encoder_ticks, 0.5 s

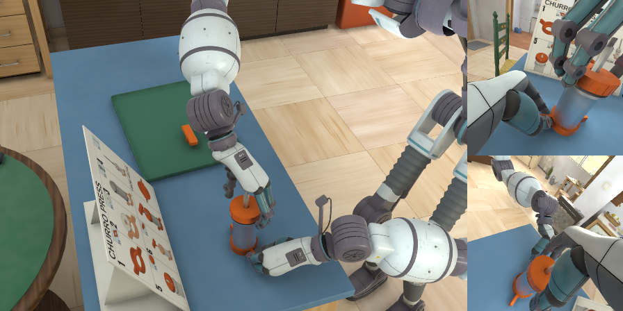R joints 124 43 -117 101 123 -44 -60, 670 -91 146, 4 -2 -100, -12 99 -3, 94, tips 21 1 153, 34 115 155, 9 115 155. L joints 36 19 -26 109 31 -53 50, 673 -35 19, 4 -71 -70, -100 -5 0, 0, tips 22 -48 153, 25 -71 155, 8 -56 78. Torso joints 454. Base. Camera 1215 551 1065, -46 -58 -67, -80 60 3
3459,2543,722,3198,3453,1551,1364,94,21,1,153,34,115,155,9,115,155,2454,2260,1747,3290,2400,1442,2612,0,22,-48,153,25,-71,155,8,-56,78,454,0,0,2048

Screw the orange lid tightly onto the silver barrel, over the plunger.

3393,2412,804,3020,3520,1125,794,94,21,1,153,34,115,155,9,115,155,2452,2260,1747,3290,2401,1444,2612,0,24,-61,149,27,-57,150,8,-56,78,455,0,0,2048
